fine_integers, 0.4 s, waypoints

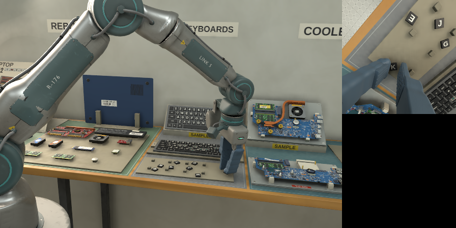R 566 -282 23, 8 9 -99, 57 81 12, 18. Base. Camera -217 -658 427, 77 58 -27, 60 -80 2
56563,-28187,2295,9327,29473,1649,1822,0,0,0

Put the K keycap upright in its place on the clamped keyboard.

56220,-28590,1813,10088,29209,1639,1822,1,0,1
